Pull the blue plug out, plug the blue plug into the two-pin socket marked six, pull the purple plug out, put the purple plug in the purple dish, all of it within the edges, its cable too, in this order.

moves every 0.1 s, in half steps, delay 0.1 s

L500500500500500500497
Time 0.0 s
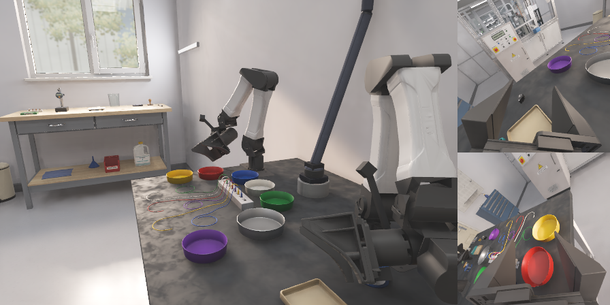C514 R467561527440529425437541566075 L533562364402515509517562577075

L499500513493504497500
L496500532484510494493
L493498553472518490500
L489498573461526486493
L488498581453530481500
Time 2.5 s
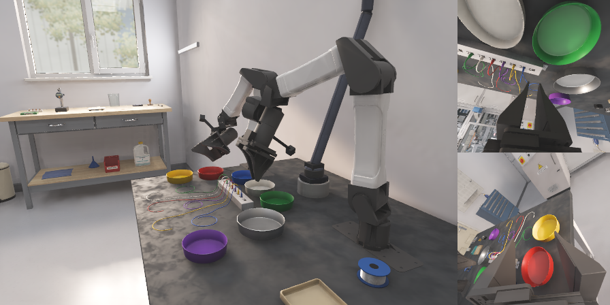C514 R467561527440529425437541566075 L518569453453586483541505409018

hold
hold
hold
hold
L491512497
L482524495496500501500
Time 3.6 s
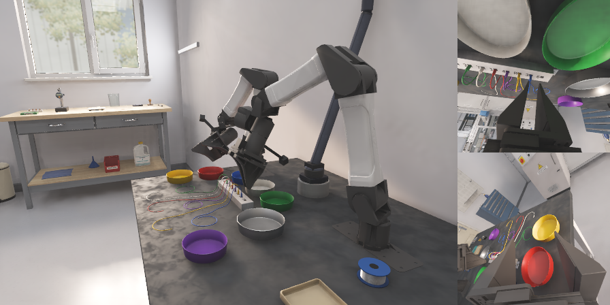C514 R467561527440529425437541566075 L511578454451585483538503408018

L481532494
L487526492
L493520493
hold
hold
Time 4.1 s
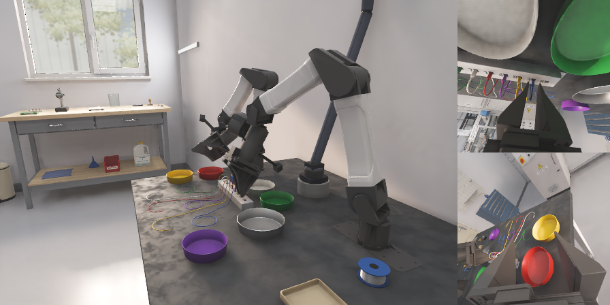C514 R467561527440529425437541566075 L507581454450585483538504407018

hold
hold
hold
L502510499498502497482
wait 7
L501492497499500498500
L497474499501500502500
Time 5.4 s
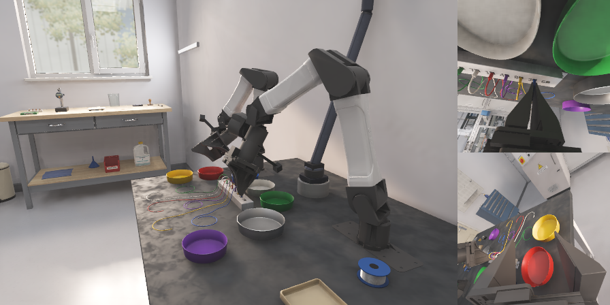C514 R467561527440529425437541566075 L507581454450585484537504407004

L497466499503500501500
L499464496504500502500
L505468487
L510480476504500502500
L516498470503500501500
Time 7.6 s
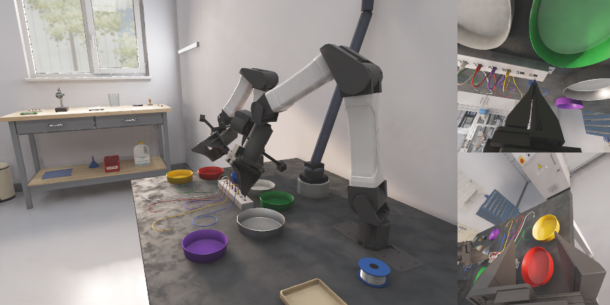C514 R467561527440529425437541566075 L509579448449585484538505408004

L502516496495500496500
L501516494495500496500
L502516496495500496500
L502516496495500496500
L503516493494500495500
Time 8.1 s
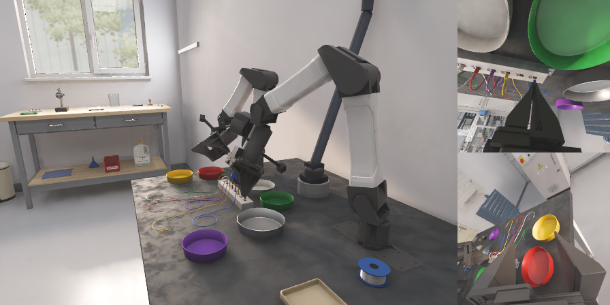C514 R467561527440529425437541566075 L509580448450585483538504408004

L504516495
L504516495
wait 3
L505516494
L507516493498500497500
L510522490497500495500
L516530489495500493500
L521536485493500490500
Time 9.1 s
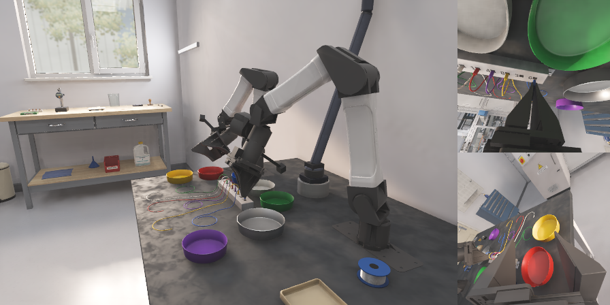C514 R467561527440529425437541566075 L509581448450585483538504408004

L525538483494500487500
L527542479493500486500
L531542478491500484500
L536548475489500481500
L539550476
L527534483494500487500
L512514492497500495500
L500500500501500502500
L489488502503498508500
L489484505
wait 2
L497494502502500503514
L502500499499500498500
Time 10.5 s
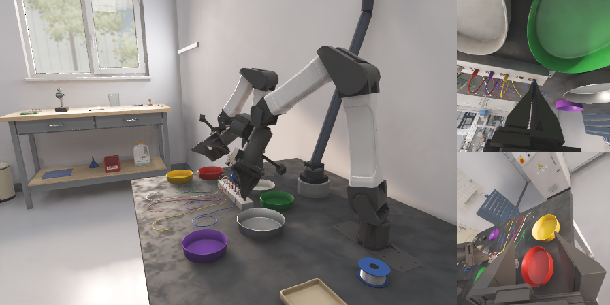C514 R467561527440529425437541566075 L509581448450585483538505408017

L504502499
L504500502
L506488508501500502500
L513476515503500505500
L524464525
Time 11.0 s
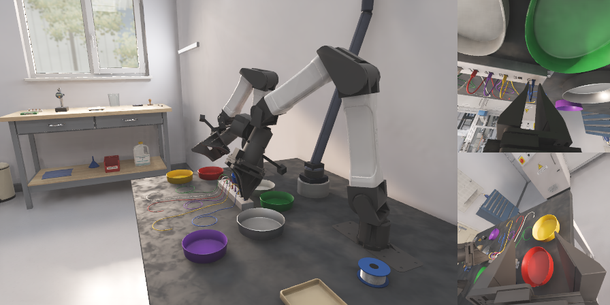C514 R467561527440529425437541566075 L511581449450585483538504408018

L529460531
L516470545502500503500
L496484558499500503500
L481496567
L475504566
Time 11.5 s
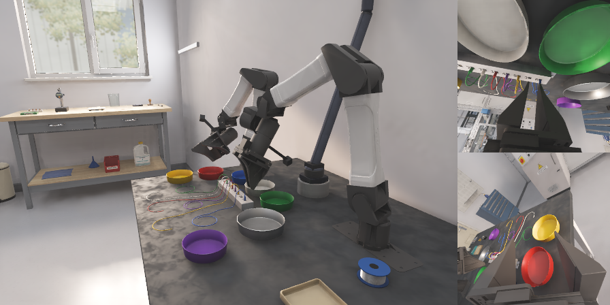C514 R467561527440529425437541566075 L514576459449585484538506407018

L465512548
L454518529499498498500
L461526510
L468530493499500498500
L478524489497500499500
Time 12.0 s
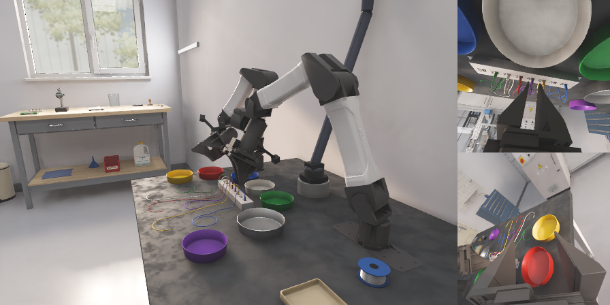C514 R467561527440529425437541566075 L506579467449585484538505408018

L485518493
L494516495
hold
hold
hold
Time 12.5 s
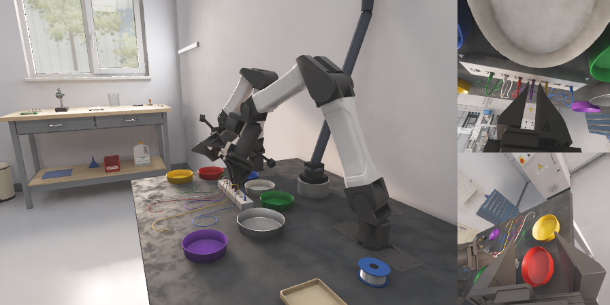C514 R467561527440529425437540566075 L503581466449584483538505408018

hold
L499508498499500498482
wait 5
L499488498500500500500
L497466499501500502500
L497446499501504502500
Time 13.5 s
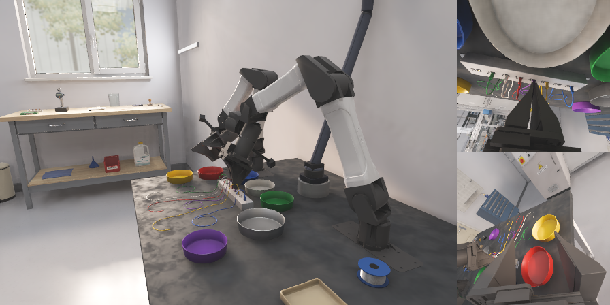C514 R467561527440529425437541566075 L503580466449584483538505408004

L496428498501508502500
L494406495502510506500
L489392491501508509500
L486386490497508514500
L485388489495510521500
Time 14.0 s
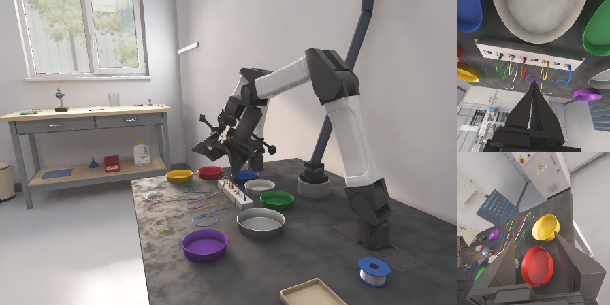C514 R467561527440529425437541566075 L502563465446583486533505406004

L475390478494508523500
L464386469493508525500
L456384472494510526500
L452382470498512528500
L454382469498514528500
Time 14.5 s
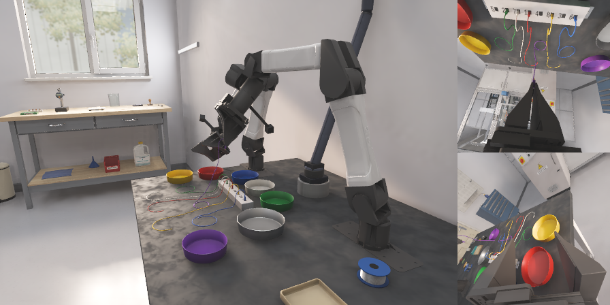C514 R467561527440529425437541566075 L494539461431571486524505403004

L456380467498518528500
L458378471498522528500
L464380472499524527500
L470380474500524529500
L479380476502522528500
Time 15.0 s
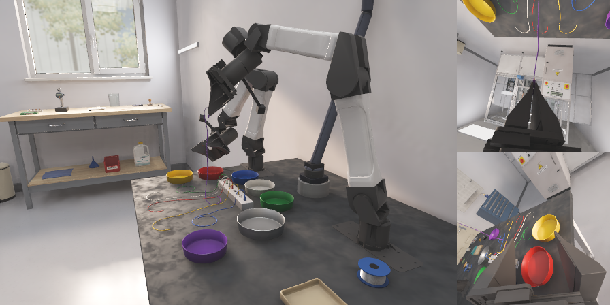C514 R467561527440529425437541566075 L484514454417555497506504400004

L489384474502516528500
L497390471502510528500
L506404459503504525500
L510420447504496519500
L512448433502492511500
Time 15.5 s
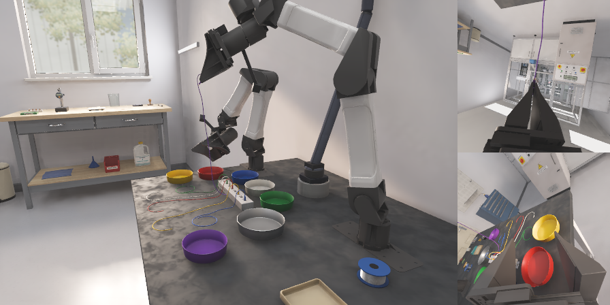C514 R467561527440529425437541566075 L482492447408539505496503400004

L515470424501492504500
L519484411499492503500
L522492402499492503500
L521494396499492503500
L521496393498494501500
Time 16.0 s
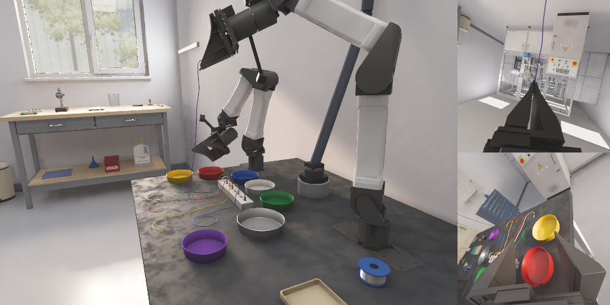C514 R467561527440529425437541566075 L485487426407536498504503400004

L521496396
L521498400497500502500
L520496409
L519496421
L513494435498500504500
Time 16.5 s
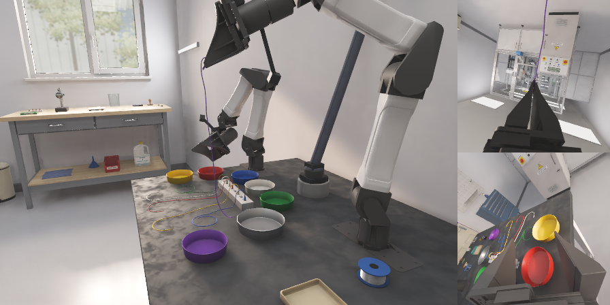C514 R467561527440529425437540566075 L489488402407536495506501400004

L513496448
L508496463
L505496475
L503496483
hold
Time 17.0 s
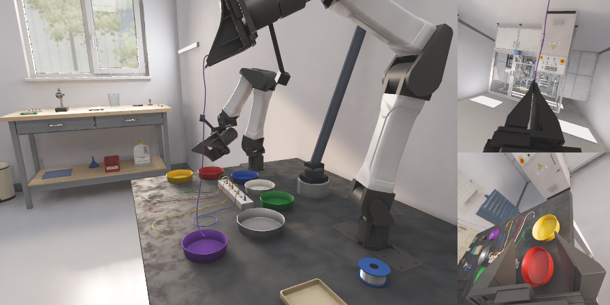C514 R467561527440529425437541566075 L491488392407535494507501400004

hold
hold
hold
hold
hold
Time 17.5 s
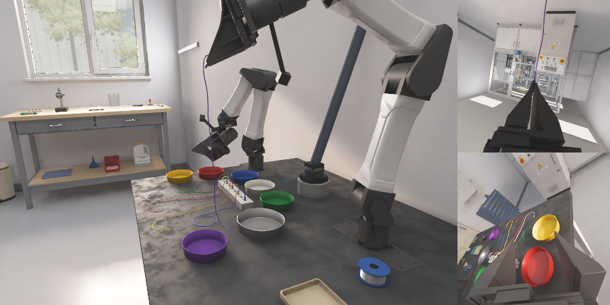C514 R467561527440529425437540566075 L491488391407535494507501400004

hold
hold
hold
hold
hold
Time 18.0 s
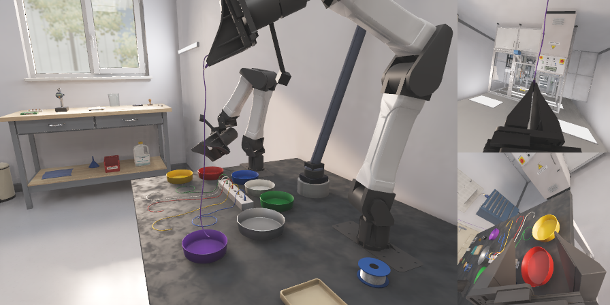C514 R467561527440529425437540566075 L491488391407535494507501400004

hold
hold
hold
hold
hold
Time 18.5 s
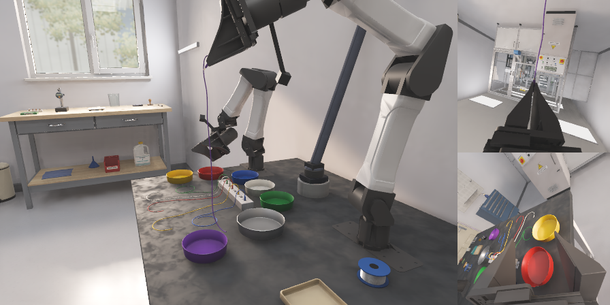C514 R467561527440529425437540566075 L491488391407535494507501400004

hold
hold
hold
hold
hold
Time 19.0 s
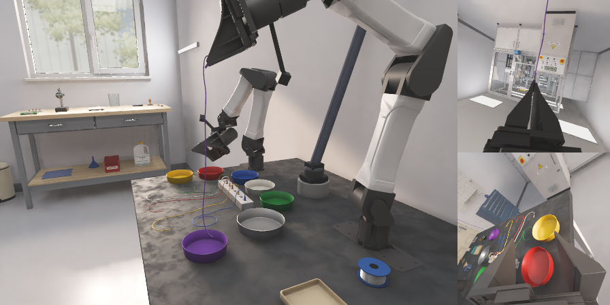C514 R467561527440529425437540566075 L491488391407535494507501400004

hold
hold
hold
hold
hold
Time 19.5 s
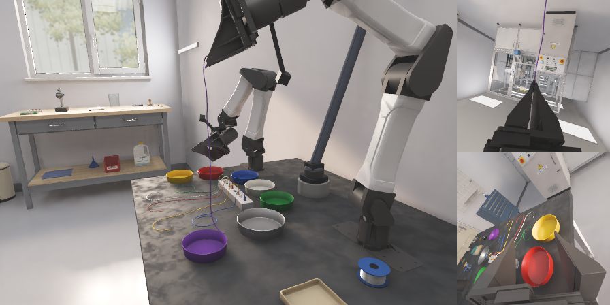C514 R467561527440529425437540566075 L491488391407535494507501400004

hold
hold
hold
hold
hold
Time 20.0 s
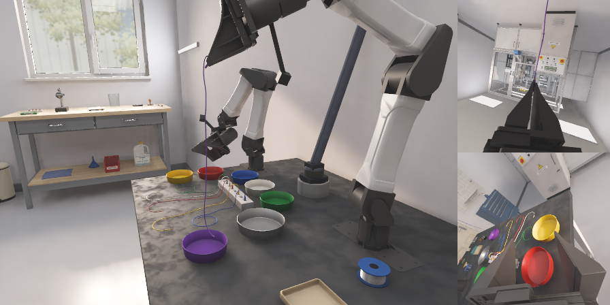C514 R467561527440529425437540566075 L491488391407535494507501400004

hold
hold
hold
hold
hold
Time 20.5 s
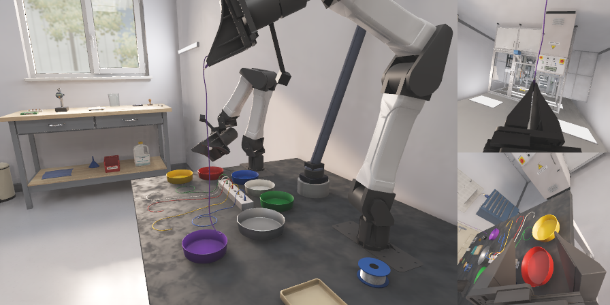C514 R467561527440529425437540566075 L491488391407535494507501400004

hold
hold
L498520497498502494500
L494544495500502486500
L493564493501500480500
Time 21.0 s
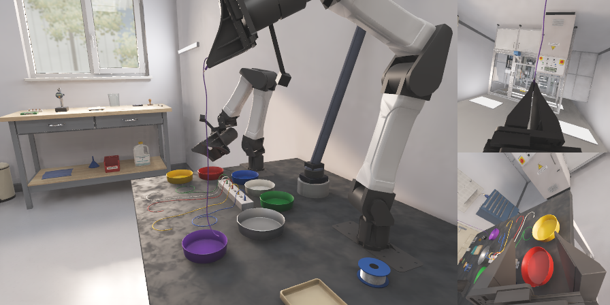C514 R467561527440529425437540566075 L491491390408539494506500400004

L492572491500500478500
L493578486500502476500
L492578481500502476500
L491580477501500477500
L490580478501500477500
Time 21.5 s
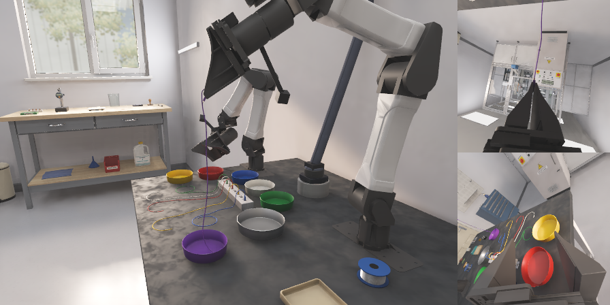C514 R467561527440529425437541566075 L489507387416553494507500400004

L482574478501500477500
L474568484501502480500
L469572494502502479500
L468574507502500479500
L468576517501500477500
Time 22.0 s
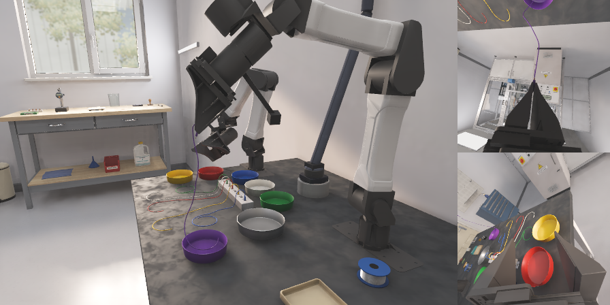C514 R467561527440529425437540566075 L484523384426567495507500400004

L472578529501500477500
L480576538502500479500
L491576540502500479500
L502576535501500480500
L510574529501500480500
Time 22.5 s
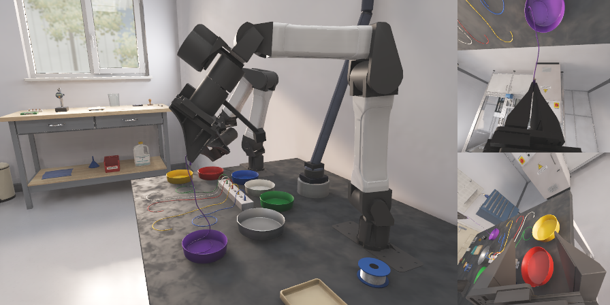C514 R467561527440529425437540566075 L480540392438578496506500400004

L514566520501498480500
L512554511501498484500
L511536505500498490500
L507522503
hold
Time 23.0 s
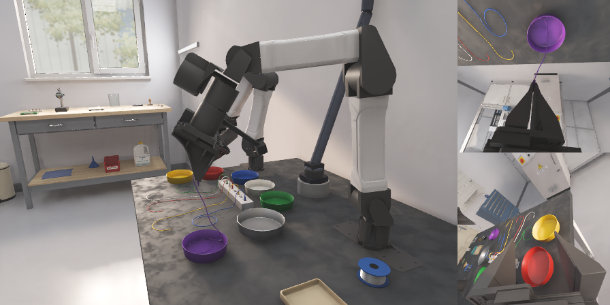C514 R467561527440529425437540566075 L483549395445584497506500400004

L498508501499500498500
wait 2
L492522488
L484538477
L478556479
L479564488
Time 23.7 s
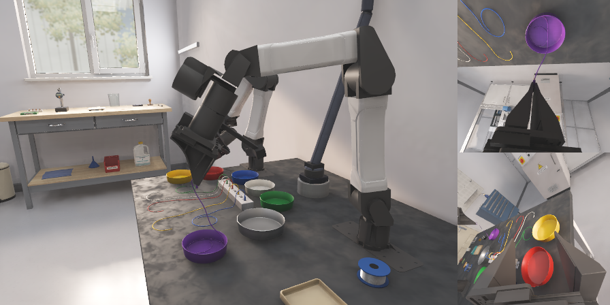C514 R467561527440529425437541566075 L481553393445584496506500400004

L488564508
L500560524501500502500
L509562528
L517566525
L518568509500500500500
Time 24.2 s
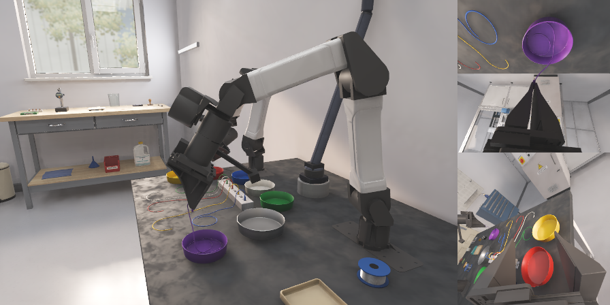C514 R467561527440529425437540566075 L480568396445584497506500400004

L515570494500500500500
L513560491
L508550490500500500500
L506544491
L507538493
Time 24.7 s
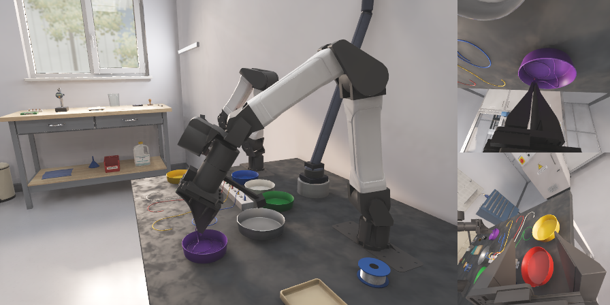C514 R467561527440529425437540566075 L483582395445583496507500400004

L507528495
hold
hold
hold
L503514498
L503518498
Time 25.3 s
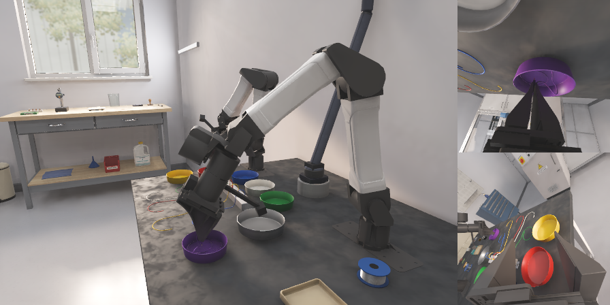C514 R467561527440529425437540566075 L483584394445584496507500400004

hold
L504514499499500496516
hold
hold
hold
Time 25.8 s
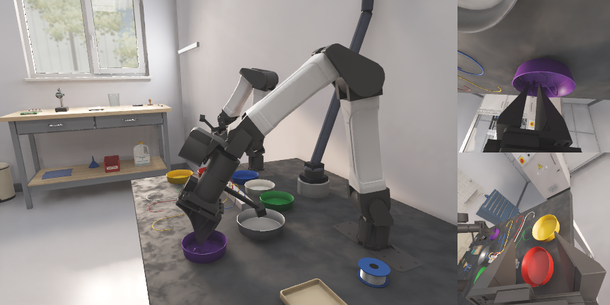C514 R467561527440529425437540566075 L483585394445584496507500400020

L503506501
L502486499500502500500
L501462497499500503500
L507438500
L512420499501500504530
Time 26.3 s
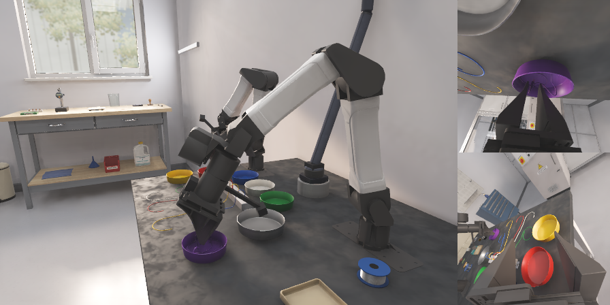C514 R467561527440529425437540566075 L485581394446584496507500400020

L519408506
L525406512502502506500
L531412506501500504500
L531424503499498503500
L524440503
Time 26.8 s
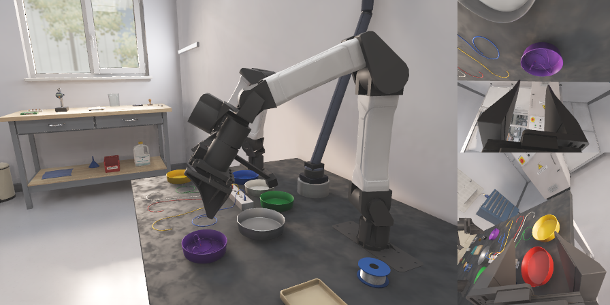C514 R467561527440529425437540566075 L491562395445583496506500400050

L518452502
L510468500
L504480502
hold
hold
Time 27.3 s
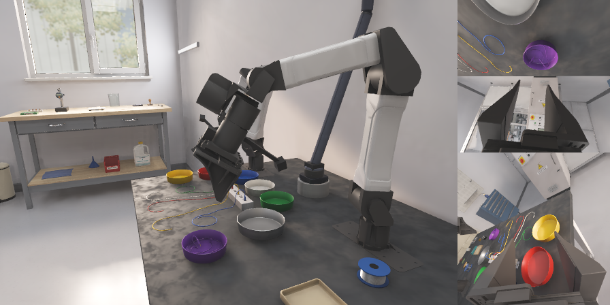C514 R467561527440529425437540566075 L494558396445584496506500400050

hold
hold
hold
hold
hold
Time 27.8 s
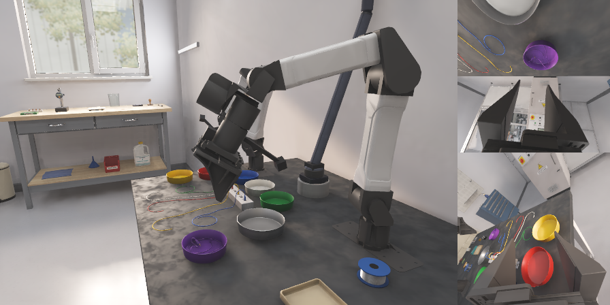C514 R467561527440529425437540566075 L494558396445584496506500400050

hold
hold
hold
hold
hold
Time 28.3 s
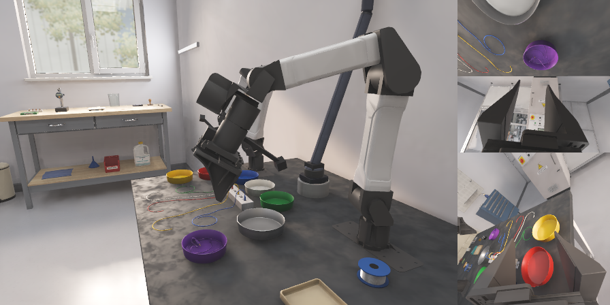C514 R467561527440529425437540566075 L494558396445584496506500400050

hold
hold
hold
hold
hold
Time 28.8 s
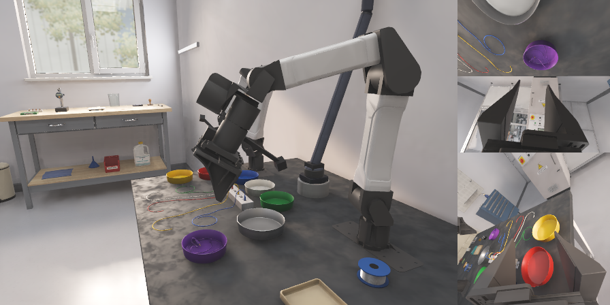C514 R467561527440529425437540566075 L494558396445584496506500400050

done
